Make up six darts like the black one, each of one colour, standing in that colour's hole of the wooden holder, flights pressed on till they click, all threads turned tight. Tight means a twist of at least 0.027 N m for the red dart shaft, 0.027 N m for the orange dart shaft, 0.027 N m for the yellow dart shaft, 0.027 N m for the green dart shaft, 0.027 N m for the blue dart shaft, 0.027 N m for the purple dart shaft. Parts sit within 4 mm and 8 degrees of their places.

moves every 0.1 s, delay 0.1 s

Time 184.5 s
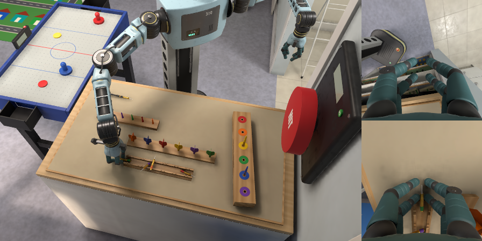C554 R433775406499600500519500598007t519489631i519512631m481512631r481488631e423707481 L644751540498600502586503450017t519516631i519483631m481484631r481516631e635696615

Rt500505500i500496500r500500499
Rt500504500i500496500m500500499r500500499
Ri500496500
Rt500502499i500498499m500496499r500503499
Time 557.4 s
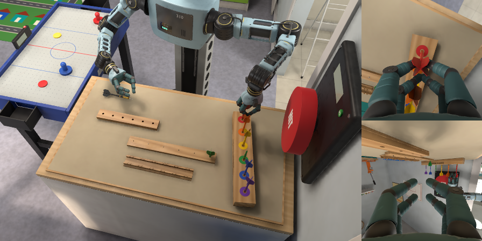C554 R443752482565519426575500566015t518484631i519516631m481516631r481484631e402748599 L573745446498600505600502501000t519507628i519491629m481496629r481505629e617693508

L489503505499572500500e498506494
L490503507499572500500
L492503509499572500500
L494503510500572500500
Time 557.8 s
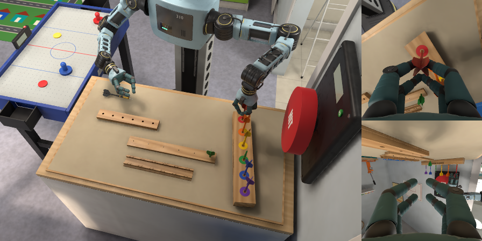C554 R443752482565519426575500566015t518484631i519516631m481516631r481484631e402749599 L569745448502600504568502426000t519507628i519491629m481496629r481505629e616695505

L496503511500572500500
L498503512500571500500
L501503512500571500500
L502502512500568500500e505498515
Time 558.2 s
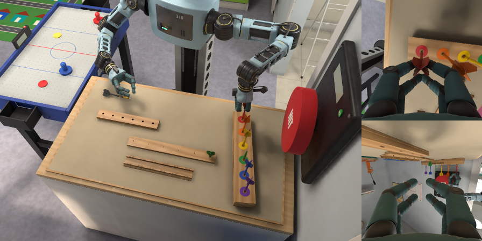C554 R443752482565519426575500566015t518484631i519516631m481516631r481484631e402749599 L568745451505600501490501400000t519507628i519491629m481496629r481505629e616694507

L503497509500549500500e504500512
L502491505
L501484502500509501500
L500479501500501501500
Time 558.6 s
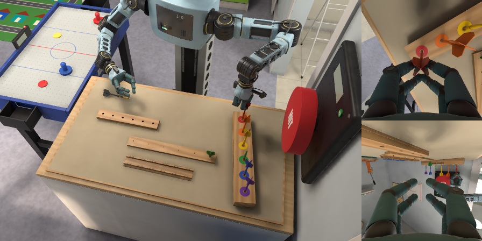C554 R443752482565519426575500566015t518484631i519516631m481516631r481484631e402749599 L569744453505600498442502419000t519507628i519491629m481496629r481505629e618694510

L499483501500494500500
L498491499500484500500
L498497495500464500500
L498499492500445500500
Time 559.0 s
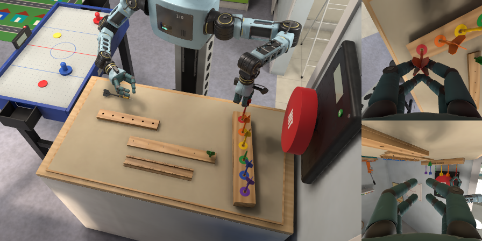C554 R443752482565519426575500566015t518484631i519516631m481516631r481484631e402748599 L569739453505600499450501413000t519507628i519491629m481496629r481505629e617694510

L499499490500431500500
L501500489500426500500
L503500490500425500500
L506499491500425500500e498503494
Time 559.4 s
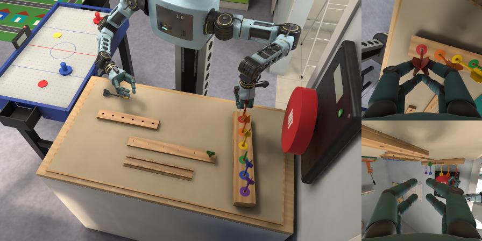C554 R443752482565519426575500566015t518484631i519516631m481516631r481484631e402748599 L568739449504600503527502404000t519507628i519491629m481496629r481505629e616694506

L508499493499425500500e500504499
L510499494499425500500
L512500497499425500500
L512499500500426500500
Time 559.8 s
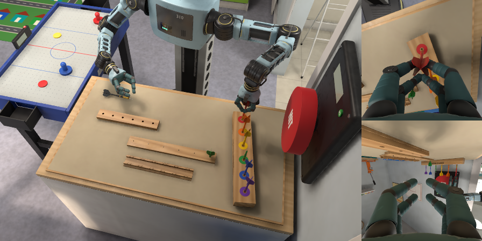C554 R443752482565519426575500566015t518484631i519516631m481516631r481484631e402749599 L571739446500600505592502460000t519507628i519491629m481496629r481505629e616695505

L512499503500425500500
L511499505500425500500
L510499507500425500500
L509499509500425501500e505495519
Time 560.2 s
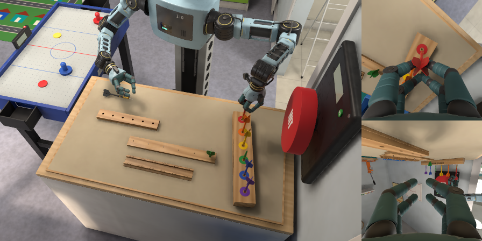C554 R443752482565519426575500566015t518484631i519516631m481516631r481484631e402749599 L575739447497600503589502545000t519507628i519491629m481496629r481505629e617693509

L507499511500425501500e505496520
L505499513500425500500e504496519
L501499513500425500500
L499499514500425500500
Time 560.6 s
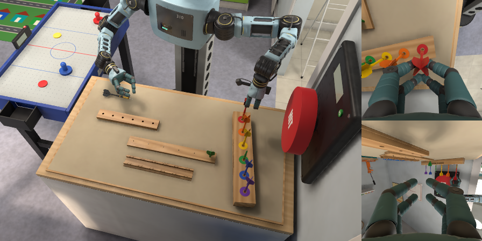C554 R443752482565519426575500566015t518484631i519516631m481516631r481484631e402748599 L578739450495600499521502598000t519507628i519491629m481496629r481505629e619691516

L496499513500425500500
L494499512500425500500e501494509
L491499510500425501500e500496504
L490499508499425501500e499496500
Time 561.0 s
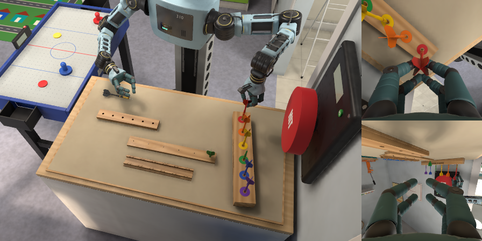C554 R443752482565519426575500566015t518484631i519516631m481516631r481484631e402749599 L576739454498600496437502578000t519507628i519491629m481496629r481505629e619688520

L488500506500425501500e499498495
L488500504500425500500
L488499500500425500500
L489499498500429500500
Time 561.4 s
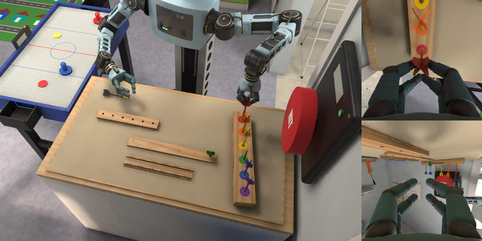C554 R443752482565519426575500566015t518484631i519516631m481516631r481484631e402749599 L573739455502600495400502501000t519507628i519491629m481496629r481505629e619687519

L492499498500449500500
hold
hold
L500499501499498500500
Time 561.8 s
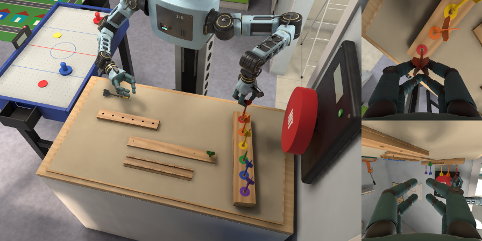C554 R443752482565519426575500566015t518484631i519516631m481516631r481484631e402749599 L570739455504600497414502448000t519507628i519491629m481496629r481505629e618687514

hold
hold
hold
L500500502
L500501502500500499500
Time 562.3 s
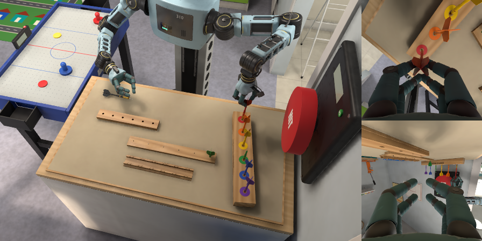C554 R443752482565519426575500566015t518484631i519516631m481516631r481484631e402749599 L570739455504600496415502447000t519507628i519491629m481496629r481505629e618687515

L500503502
L499505501
L499510501
L500514501
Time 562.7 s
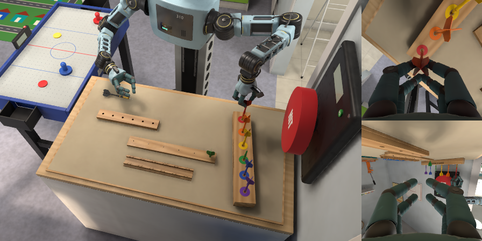C554 R443752482565519426575500566015t518484631i519516631m481516631r481484631e402749599 L570740455505600496415502447000t519507628i519491629m481496629r481505629e618687514

L500516502
L501514502500504500500
L503509503500523500500
L507504504500545500500e504500514
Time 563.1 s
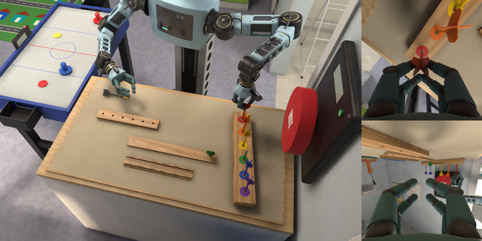C554 R443752482565519426575500566015t518484631i519516631m481516631r481484631e402749599 L570745455505600496414503450000t519507628i519491629m481496629r481505629e618687514

L510504504500562500500e503500516
L513504502500569500500e503501517
L513504499501572500500e503501514
L512503497501572500500e502503509
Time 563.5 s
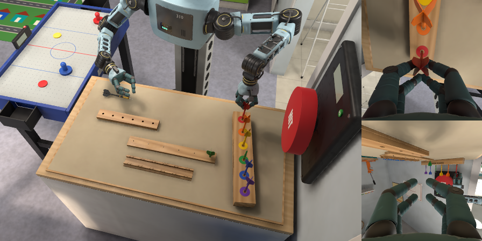C554 R443752482565518426575500566015t518484631i519516631m481516631r481484631e402749599 L573745456502600493401503517000t519507628i519491629m481496629r481505629e619686519

L511503495501572500500
L510503492501571500500
L508503490501572500500
L505503490501572500500
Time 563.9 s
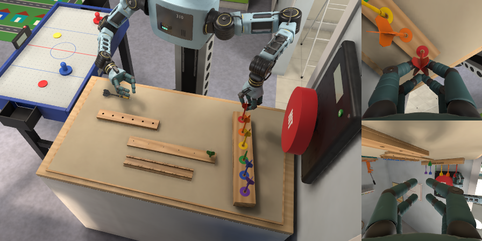C554 R443752482565518426575500566015t518484631i519516631m481516631r481484631e402749599 L577745454496600494447503585000t519507628i519491629m481496629r481505629e619687522

L503503489500572499500e499508486
L500503489500571499500e498510482
L498503489500571499500e497509480
L496503489500572499500e496509478
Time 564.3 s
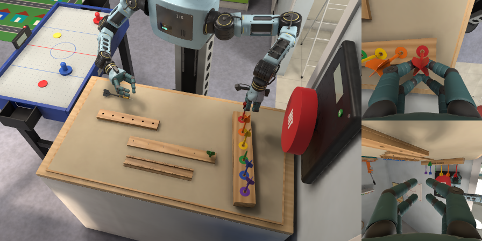C554 R443752482565519426575500566015t518484631i519516631m481516631r481484631e402749599 L577745450494600499527503596000t519507628i519491629m481496629r481505629e619689518

L493503490500572499500
L491503492500572499500
L490503495500572499500
L489503497500571500500
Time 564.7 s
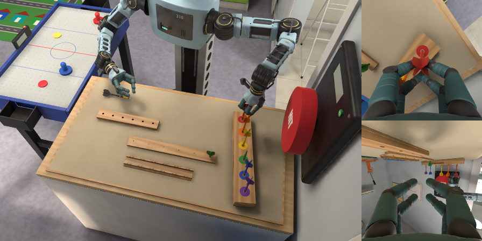C554 R443752482565519426575500566015t518484631i519516631m481516631r481484631e402749599 L575745447495600504590503544000t519507628i519491629m481496629r481505629e618692511

L488503500500571500500
L488503502500572500500
L489503504499572500500
L490503506499572500500
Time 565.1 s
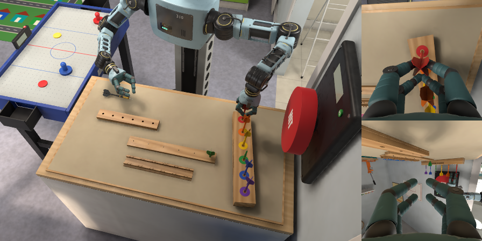C554 R443752482565519426575500566015t518484631i519516631m481516631r481484631e402749599 L571745447500600506588503453000t519507628i519491629m481496629r481505629e616694505

L491503509499571500500e500503499
L493503511500572500500e501503502
L495503512500572500500
L498503512500572500500
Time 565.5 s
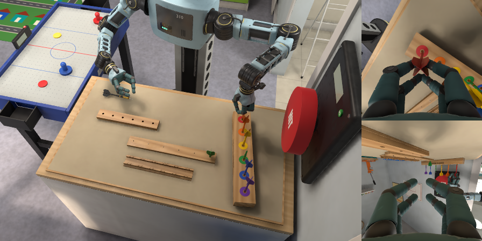C554 R443752482565519426575500566015t518484631i519516631m481516631r481484631e402749599 L568745449505600504534503406000t519507628i519491629m481496629r481505629e616694504

L500503513500572500500
L502502512500568501500
L503498509500548501500
L502492505500526501500
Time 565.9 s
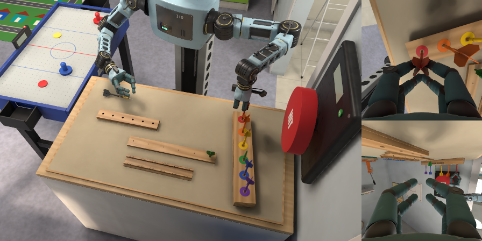C554 R443752482565518426575500566015t518484631i519516631m481516631r481484631e402749599 L568745453507600500454503411000t519507628i519491629m481496629r481505629e617693508

L501484502
L500479501500501500500
L499483501500493500500
L499491499500484500500
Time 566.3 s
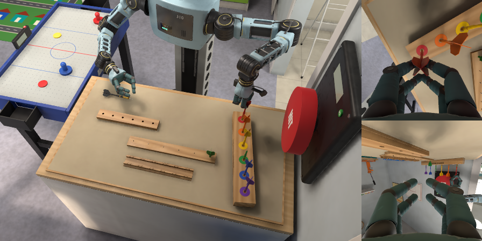C554 R443752482565519426575500566015t518484631i519516631m481516631r481484631e402749599 L569741453506600499443502418000t519507628i519491629m481496629r481505629e617692510

L498497495500464500500
L498499491500445500500e496506486
L499499489500432500500e495508484
L501499489500427500500e496506488
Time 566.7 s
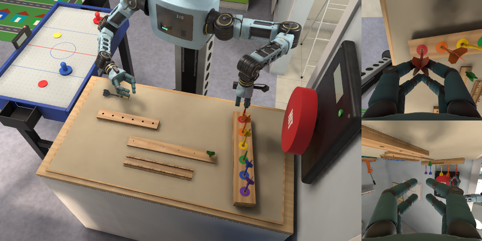C554 R443752482565519426575500566015t518484631i519516631m481516631r481484631e402749599 L568739451506600502485503401000t519507628i519491629m481496629r481505629e616693507

L504499490500426500500
L507500491500426500500
L509500492500426500500
L510499494500426499500
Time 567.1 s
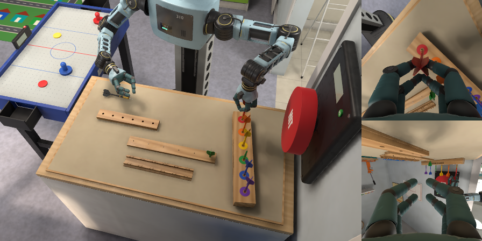C554 R443752482565519426575500566015t518484631i519516631m481516631r481484631e402749599 L570739447502600506566503425000t519507628i519491629m481496629r481505629e615694504

L511499497500426499500
L512499500500425500500
L513499503499425500500e505497515
L512499506499425500500
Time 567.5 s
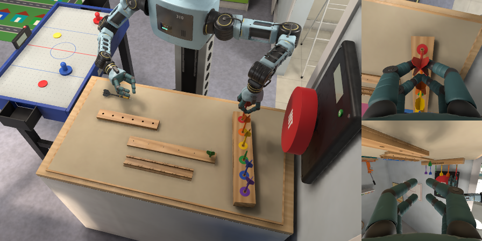C554 R443752482565519426575500566015t518484631i519516631m481516631r481484631e402749599 L573739446497600506600503503000t519507628i519491629m481496629r481505629e616693506

L510499508500426500500
L509499510500426500500
L507499511500426500500
L504499513500425500500
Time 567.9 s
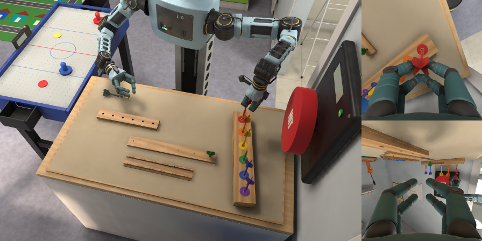C554 R443752482565519426575500566015t518484631i519516631m481516631r481484631e402749599 L577739448494600501561503579000t519507628i519491629m481496629r481505629e618691513

L501499514500425501500e503495519
L499499514500425501500
L496499513500426501500
L494500512500426500500
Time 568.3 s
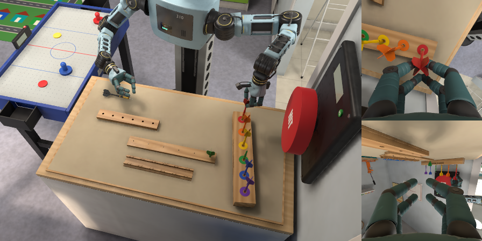C554 R443752482565519426575500566015t518484631i519516631m481516631r481484631e402749599 L578739452495600496477503597000t519507628i519491629m481496629r481505629e619689519

L491500510500426500500
L490499508500425500500e499495498
L488499506500425501500e498498492
L488499504500425501500e498501488
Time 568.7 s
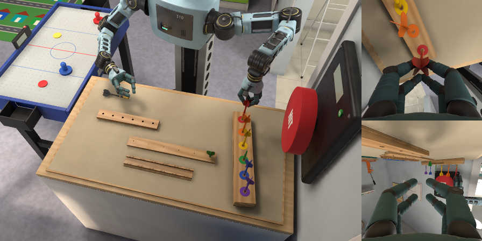C554 R443752482565519426575500566015t518484631i519516631m481516631r481484631e402749599 L575739455500600494411503545000t519507628i519491629m481496629r481505629e619686521

L488499501500425500500
L488499499500429500500
L492499499500450500500
L495500499500473500500
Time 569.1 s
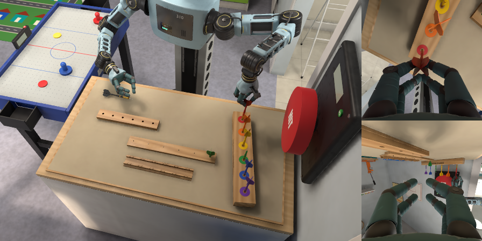C554 R443752482565519426575500566015t518484631i519516631m481516631r481484631e402749599 L571739455504600496408502462000t519507628i519491629m481496629r481505629e618686516

hold
L500499501
hold
hold
hold
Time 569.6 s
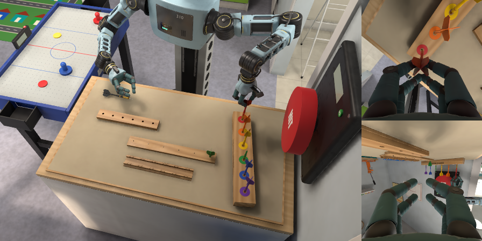C554 R443752482565519426575500566015t518484631i519516631m481516631r481484631e402749599 L570739455505600497414503449000t519507628i519491629m481496629r481505629e618686514

L500500502
L500501502
L500504502500500499500
L500507501
L500512501
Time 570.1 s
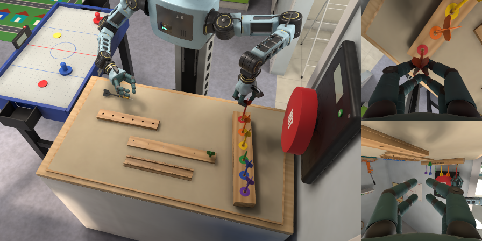C554 R443752482565519426575500566015t518484631i519516631m481516631r481484631e402749599 L570740455505600497414503449000t519507628i519491629m481496629r481505629e618686515

L500517501
L500518501
L501516502499504500500
L503510503499524500500
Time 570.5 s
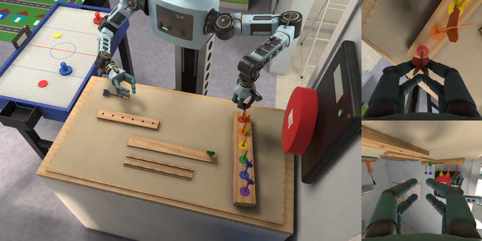C554 R443752482565519426575500566015t518484631i519516631m481516631r481484631e402749599 L570745455506600497414503449000t519506628i519491629m481496629r481505629e618686514

L507509504500547500500
L512508503501564500500e503499517
L514508501502571500500
L514508498502573500500
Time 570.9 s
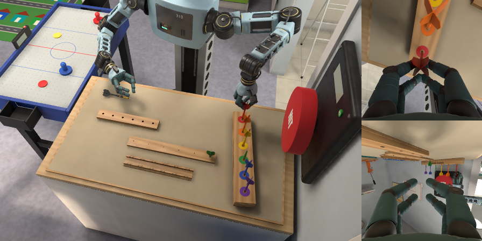C554 R443752483565518426575500566015t518484631i519516631m481516631r481484631e402749599 L572746456504600493400504499000t519506628i519491629m481496629r481505629e618684518

L513508496502573500500
L511508494502573500500
L510508492502573499500e501507498
L508508490502573499500e501509492
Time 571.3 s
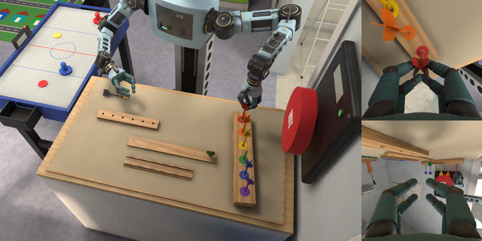C554 R443752483565518426575500566015t518484631i519516631m481516631r481484631e402748599 L576746455498600492434504575000t519506628i519491629m481496629r481505629e619684522

L506508488501574499500e500511487
L503508487501574498500
L500508487501574498500
L497508488501573498500
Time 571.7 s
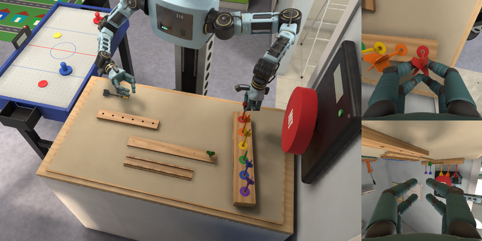C554 R443752483565518426575500566015t518484631i519516631m481516631r481484631e402749599 L578746451493600496514505599000t519506628i519491629m481496629r481505629e619688520

L495508489501573498500
L493508491500573498500
L492508493500574498500
L490508495500574498500
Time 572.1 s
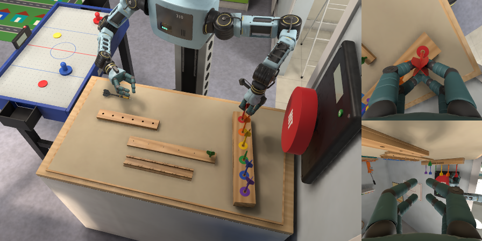C554 R443752483565518426575500566015t518484631i519516631m481516631r481484631e402749599 L575746447493600502584505555000t519506628i519491629m481496629r481505629e618690513

L489508497500574499500e496510483
L488508500500573499500
L489508502499573499500
L490508505499573499500
